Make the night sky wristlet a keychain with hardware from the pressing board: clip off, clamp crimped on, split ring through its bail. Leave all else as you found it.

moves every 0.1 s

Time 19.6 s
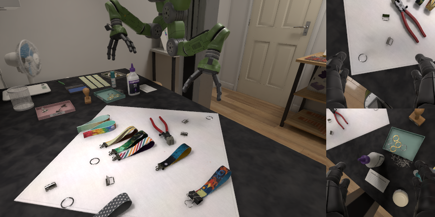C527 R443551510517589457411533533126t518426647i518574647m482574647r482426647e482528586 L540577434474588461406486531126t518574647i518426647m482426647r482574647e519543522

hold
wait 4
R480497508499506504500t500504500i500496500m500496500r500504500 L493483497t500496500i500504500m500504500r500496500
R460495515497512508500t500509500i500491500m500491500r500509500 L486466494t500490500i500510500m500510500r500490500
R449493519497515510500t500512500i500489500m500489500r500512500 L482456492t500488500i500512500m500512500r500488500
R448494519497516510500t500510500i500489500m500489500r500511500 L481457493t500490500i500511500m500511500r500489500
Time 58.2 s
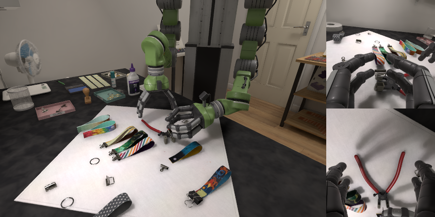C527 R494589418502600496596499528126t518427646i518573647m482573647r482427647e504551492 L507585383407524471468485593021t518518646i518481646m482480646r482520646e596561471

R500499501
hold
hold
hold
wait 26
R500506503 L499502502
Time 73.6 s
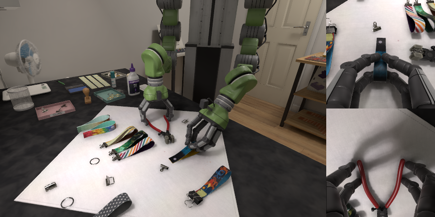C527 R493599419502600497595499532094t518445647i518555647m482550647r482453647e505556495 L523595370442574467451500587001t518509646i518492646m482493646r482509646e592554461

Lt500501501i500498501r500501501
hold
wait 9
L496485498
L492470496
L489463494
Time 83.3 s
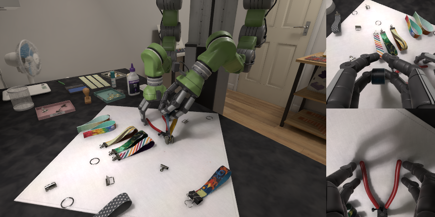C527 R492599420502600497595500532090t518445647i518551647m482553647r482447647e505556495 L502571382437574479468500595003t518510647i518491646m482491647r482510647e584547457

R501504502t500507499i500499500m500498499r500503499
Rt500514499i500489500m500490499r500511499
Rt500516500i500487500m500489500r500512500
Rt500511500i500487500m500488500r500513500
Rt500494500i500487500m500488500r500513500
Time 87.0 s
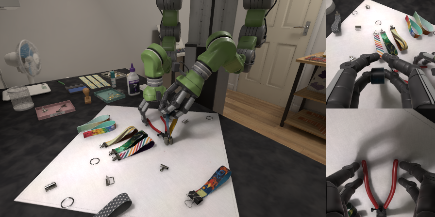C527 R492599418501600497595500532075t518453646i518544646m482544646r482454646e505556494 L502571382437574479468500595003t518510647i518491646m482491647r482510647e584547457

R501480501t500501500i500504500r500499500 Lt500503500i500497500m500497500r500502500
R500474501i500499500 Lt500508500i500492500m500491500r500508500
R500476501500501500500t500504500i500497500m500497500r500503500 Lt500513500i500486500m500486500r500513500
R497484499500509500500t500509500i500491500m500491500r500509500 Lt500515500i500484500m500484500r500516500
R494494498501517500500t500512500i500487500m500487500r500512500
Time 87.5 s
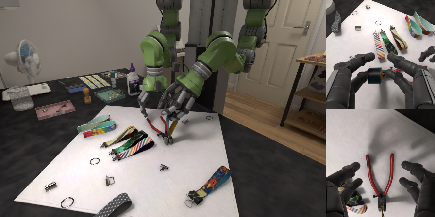C527 R492589418501600496596500528075t518456646i518546646m482545646r482455646e504551493 L502571382437574479468500595027t518522647i518479646m482479647r482521647e584547457

R493500498501521499500t500511500i500488500m500488500r500512500
R493500498501522499500t500511500i500488500m500488500r500512500
R492499498500522500500t500511500i500488500m500488500r500512500
R492499498500522500500t500511500i500488500m500488500r500512500
R493500498500522500500t500511500i500488500m500489500r500511500
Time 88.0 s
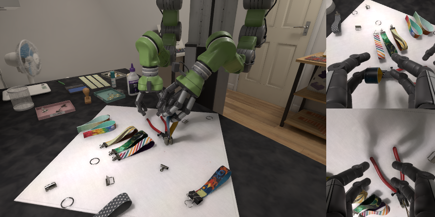C527 R488589417501600497599499490038t518474646i518528646m482526646r482473646e503548491 L502571382437574479468500595039t518528647i518472646m482472647r482528647e584547457

R493500498501522500500t500503499i500496499m500496499r500504499
R492500498501522500500t500510497i500485495m500485495r500515495
R492499498500522500500t500502500i500497500m500498500r500503500 L503499501
R493499498500522500500t500506499i500491498m500491498r500509498 L514497505
R493499499500521500500t500497502i500504503m500505503r500496503 L526495510
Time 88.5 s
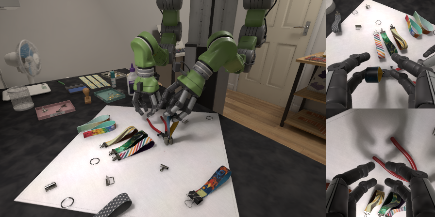C527 R484589416500600498589499455018t518483645i518516645m482515645r482484645e502546489 L503571382437574479468500595039t518528647i518472646m482472647r482528647e585547458

R493499499500521500500t500504499i500494499m500494499r500506499 L531495515
R493499499500522500500t500498501i500504502m500505502r500495502 L528498520500501501500t500497500i500503500m500503500r500497500
R492499498501522500500t500498501 L518506528499503505500t500495500i500505500m500505500r500495500
R492500498501522500500 L509513536497505510500t500495500m500505500r500495500
R492499498500522500500 L501518543496506513500t500495500i500505500m500505500r500495500
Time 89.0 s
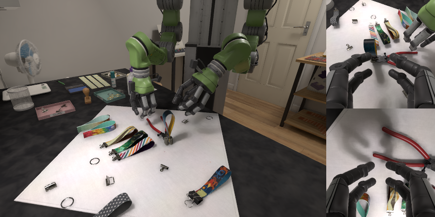C527 R480589414500600500566499425020t518482646i518517646m482517646r482482646e500543487 L515571392433571479470500595033t518524647i518475646m482475647r482525647e595552471

R492499498500522500500 L497520547496506514500t500496500i500505500m500505500r500495500
R492499498500522500500 L495521549497506514500t500496499i500505499m500505499r500495499
R493501499500520500500 L495522548497507515500t500490496i500514495m500514495r500485495
R496508500500513501500 L492524544498507515500t500498499i500502499m500502499r500497499
R499515500 L489527536498506514500t500502501i500498501m500498501r500502501
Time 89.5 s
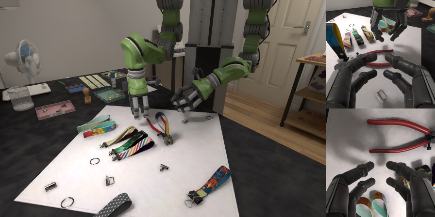C527 R476590413500600500532500405022t518481647i518519647m482519647r482481647e499542485 L512582418415549484481500598011t518514644i518487644m482487644r482512644e607558492

R501519500 L481531522499504509500i500494503
R502519501 L476534508
R502516501 L480525501
R502510502 L490514500r500501500
R502504502 L497504500
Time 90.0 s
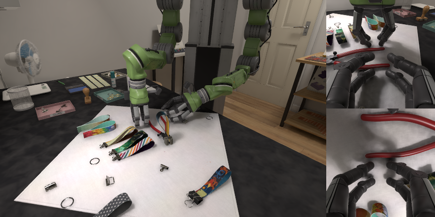C527 R476599413500600500532500405022t518481647i518519647m482519647r482481647e500545486 L503595423410542487485499599022t518519646i518481647m482481646r482518646e608561491

hold
hold
hold
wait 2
Ri500501500
L501500500
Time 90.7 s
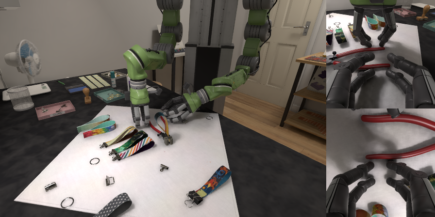C527 R476599413500600500532500405022t518481647i518519646m482519647r482481647e500545486 L503595423410542487485499599022t518519646i518481647m482481646r482519646e607561491

hold
hold
hold
R504500502e501496502 L497499500e498494497
R507500503 L494499499
R507500502 L494499499
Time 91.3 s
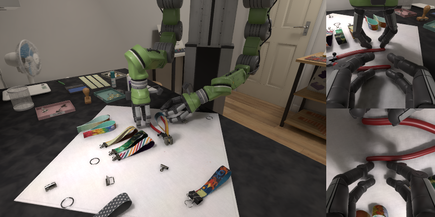C527 R477599414500600500532500405023t518481647i518519646m482519647r482481647e500544487 L502595422410542487485499599022t518519646i518481647m482481646r482519646e607559490

R505500502 L496501500
R506500502500500499500 L495500500
R507500502 L494499500m500498502
R507500503t501501500 L493499500m500496503
R508500503 L492499500m500494505
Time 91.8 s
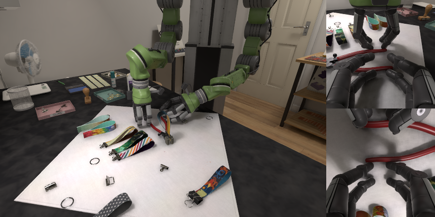C527 R478599414499600500532500405022t518480647i518518646m482519647r482481647e501544488 L501595422411543486484500599022t518519646i518481647m482485643r482519646e606559489

R509501503i500502501 L491498499
R510501502 L490498499m500490507
R511501502t502503499i500503501 L489497499m500488507
R512501503i500504501 L487497499m500486508
R513502503 L486497498m500484509
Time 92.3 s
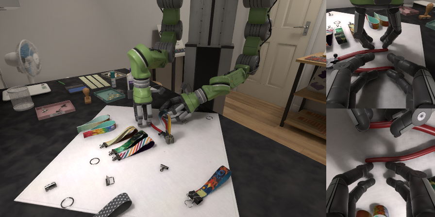C527 R479598415498600500531500405022t517479647i518517646m482519647r482481647e501544489 L501595421412545486484499599022t518519646i518481647m482488642r482520646e606559489

R514503503t503504499i500505501 L485496498m500482509
R514503503 Lm500480510r500498501
Rt503504498 Lm500478510
Rt504504498i500506501 Lm500476511r500497501
Lm500476510
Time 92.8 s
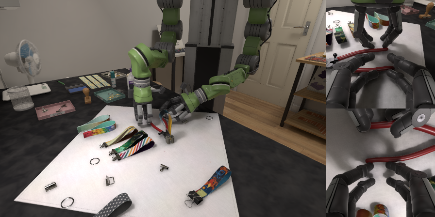C527 R479598415497600500531500405022t517480647i518517646m482519647r482481647e501544489 L501595421412546486484499599022t518519646i518481647m482488642r482520647e606559489

Lm500475510r500497500
Rt504505499i500507502 Lm500474510
hold
Rt505505498 Lm500473510
Ri500507502 Lm500472509
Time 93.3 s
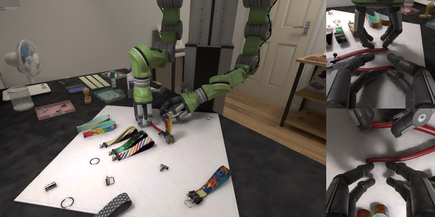C527 R479598415497600500532500405022t517480647i518518646m482519647r482481647e501544489 L501595421412546486484499599022t518519646i518481647m482488643r482520647e606559489

Lm500471509
Rt505505498
Ri500508502 Lm500470509r500497499
R511504501t505505498 L487497498m500470509
R508504500 L490497499m500469509
R505503499t505506498 L493498500r500499500
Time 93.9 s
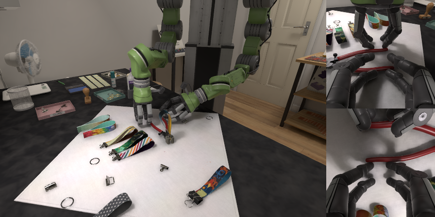C527 R479598415498600499533500405022t518480647i518518646m482519647r482481647e501545489 L501595422412545486484499599022t518519646i518481647m482487643r482517646e606559489

R502501498i500509502 L496498501m500469508r500501500
R500501498 L499499501m500471507
R499501499t501505499i500502501m500498500r500502500 L500500501t500498500i500502500m500487504r500499500
R499501501t498504501i500495500m500495500r500505500 L499501502499500502500t500495500i500505500m500505500r500496500
R499500503t497503501 L498501503500498502500m500511498
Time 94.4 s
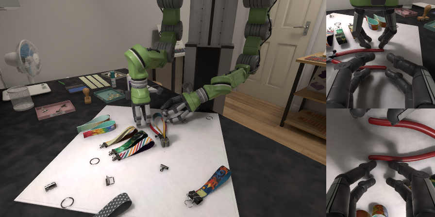C527 R477598414500600500532500405020t521486646i518522647m482517647r482482647e500544487 L502594422411543485484500599018t518517646i518483647m482472649r482517646e607559490

R499500505t497503501i500493499m500495500r500505500 L498501505500498501500t500495500i500505500m500512498r500496501
R499500506t498504500i500493499m500495500r500505500 L498501506500498500500t500495500i500505500m500511498r500496500
R499499506t499505500i500493499m500495500r500505500 L499499506500497500500t500495500i500505500m500508499r500496500
R499499505t500505500i500494500m500495500r500505500 L500499506500497501500t500495500i500505500m500507499r500495500
R499499504t500505500i500495500m500495500r500505500 L500499506500497501500t500495500i500505500m500506500r500495500
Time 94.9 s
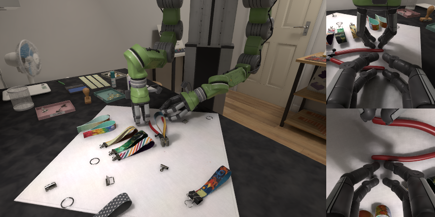C527 R477599416500600500532500405004t518493647i518513647m482510647r482490647e500544489 L501595424411542481479500598003t518509646i518490647m482486647r482511647e609559492

R499500504i500495500m500495500r500505500 L499500504500497500500t500495500i500505500m500505500r500495500
R501500504i500494500m500495500r500505500 L497500502i500505500m500505500r500495500
R504500503i500494500 L496501501m500506500
R505500502t500503499i500495498m500495498r500505498 L496500500t500497499i500505498m500503499r500497499
R506501502t500512494i500483491m500483491r500517491 L495499499t500495498i500508497m500506498r500494498
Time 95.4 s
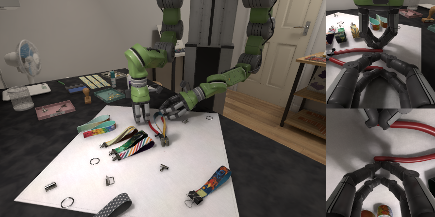C527 R477598417500600500532500405000t518495647i518508648m482506648r482493648e501545490 L500595425412543479476500597000t518506647i518493648m482492647r482506647e610559492

R506502503t500518490i500476485m500474485r500526485 L494499499r500494497
R508503503t500523486i500467479m500467478r500533478 L493498499t500495498i500507497
R509503504i500467479m500467478r500533478 L491498498
R510503504 L490498498
R511504505 L488497497i500506497
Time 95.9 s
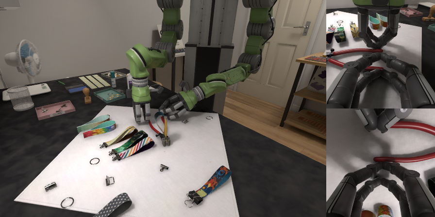C527 R477598417499600499531500405000t518498646i518508646m482505646r482495646e501545491 L500595425413544479476499597000t518506647i518494647m482493645r482507646e610559492

R512505505 L487497497t500496498
R513505506 L486496496
R514505507 L485496495i500506497
R515506507 L483496495m500504500
R515507507t501519488i500467479m500469479r500532479 L482495494
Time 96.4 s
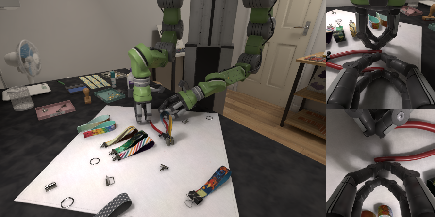C527 R478598417498600498530499405000t518499645i518509647m482505646r482495646e502545491 L500595425413546480477499597000t518506647i518493647m482495644r482509646e609558491

Ri500467480m500469480r500531480 Lt500497498
Ri500467480 Li500505497
hold
Li500505498
Li500505498
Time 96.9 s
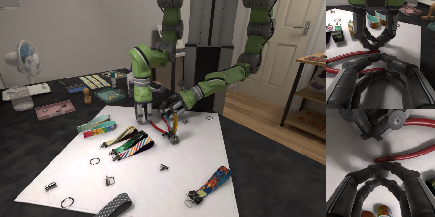C527 R479598417498600498530499405000t517500645i518510647m482505646r482495646e502545492 L499595426414547481477498597000t518506646i518493646m482497643r482511645e609558491

hold
Li500505498
hold
Lt500498498
R511507508 L485495493
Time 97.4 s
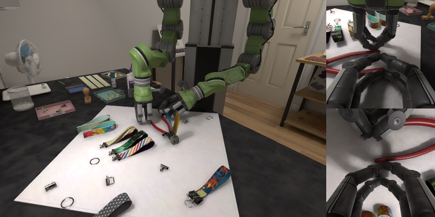C527 R479598417498600498530499405000t517500645i518510647m482505646r482495646e502545492 L499595426414547481478498597000t518506646i518493647m482497643r482511645e609558491

R509507507 L487496494
R506506506 L490496495t500497499i500504498
R504505505 L492496496
R502505505 L494497496m500500501
R500504504i500466479 L497497497
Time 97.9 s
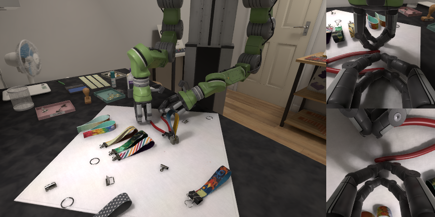C527 R478598417499600499531499405000t517500645i518509647m482505646r482495646e501545491 L499595426413545480477499597000t518506646i518494646m482497644r482510646e609559491

R498503503m500469479r500532479 L499498498
R496502502m500468479 L500499499
R495501501 L502499500
R494500500t500519487i500466478m500468478r500532478 L505499501
R494490499t500516490i500470482m500472482r500528482 L509496503t500500499i500502499m500501499r500495498
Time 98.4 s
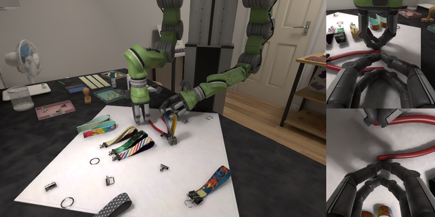C527 R476599417500600500532500405000t519499645i518508647m482505646r482495646e500544490 L501595425412543479477500597000t518506646i518494646m482494646r482507647e610559492

R496472499t500494499i500493495m500496495r500505495 L516487506t500509500i500492500m500492500r500505499
R499465500500497500500t500470503i500525501m500527501r500472501 L520478506t500520501i500480501m500482501r500517500
R503478501500490500500t500458502i500534502m500536502r500460501 L522475503t500522501i500477501m500479501r500521500
R506494501500484500500i500538502m500539502r500462502 L520475493501499498500
R507501500500482500500t500480498r500476499 L516476479502496493500t500506500i500492500
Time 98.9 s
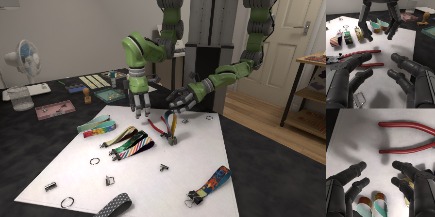C527 R476589417500600500543500410059t518461648i518536648m482535648r482463648e500541489 L510585426413543479476499597039t518528647i518473647m482475647r482524647e614556499

R507501500499482500500t500492499r500490499 L514475467503494489500
R507501500499482500500i500505499m500505499 L514475459504493486500
R508501501500482500500t500499500 L514474455504493486500t500499500
R508501501500482500500 L513474454504493486500i500501500
R507500501500482500500 L514475455505493486500
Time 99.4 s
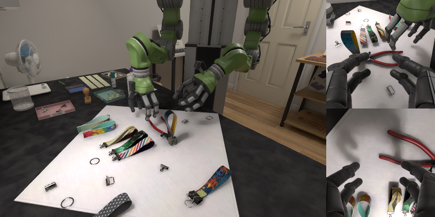C527 R480589417500600499567499426078t518453647i518547647m482547647r482453647e501542490 L517574408425560474466499594042t518529647i518471647m482472647r482528646e603552486

R507500501499482500500e502506502 L514474455505493486500t500499500
R507500501499482500500e502506501 L509479462504495488500
R508501501500482500500e502505502 L498490477502497493500
R508501501500482500500e502505500 L490500490e493496489
R507500501500483500500 L486504495
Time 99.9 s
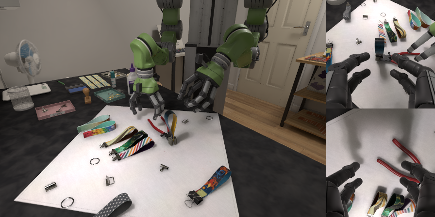C527 R484590417501600499589499454078t518453647i518547647m482547647r482453647e502545490 L520567390439575473458499591041t518528647i518472647m482472647r482528646e594546470

R507499501499483500500e500501499 L489502496e493502492
R507500501499482500500 L494500498
R508501502499482500500
R508500501499482500500
R508501501500482500500
